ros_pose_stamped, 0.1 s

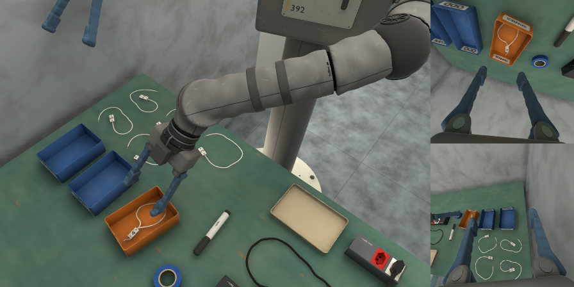R 386 -536 323, 79 -11 -60, -22 -97 -11, 124. L 636 -244 160, 46 -38 -81, 42 89 -18, 75. Camera 915 12 810, -56 -19 -80, -33 94 1
right_pose: {position: {x: 0.3856, y: -0.5363, z: 0.3231}, orientation: {x: 0.886, y: -0.121, z: 0.448, w: 0.001}}
right_gripper: {position: 0.1240}
left_pose: {position: {x: 0.6360, y: -0.2436, z: 0.1599}, orientation: {x: 0.180, y: 0.933, z: -0.148, w: 0.274}}
left_gripper: {position: 0.0747}

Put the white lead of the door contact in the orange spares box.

right_pose: {position: {x: 0.3856, y: -0.5362, z: 0.3230}, orientation: {x: 0.886, y: -0.121, z: 0.448, w: 0.002}}
left_pose: {position: {x: 0.6188, y: -0.2311, z: 0.1886}, orientation: {x: 0.183, y: 0.945, z: -0.129, w: 0.239}}
